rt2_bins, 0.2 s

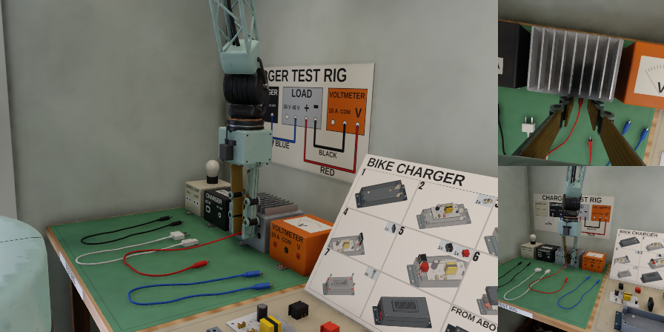R 525 -656 58, 0 0 -100, -100 0 0, 36. Camera -359 -100 398, 83 -53 -18, -54 -84 2

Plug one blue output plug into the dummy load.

0 128 130 139 128 128 128 203
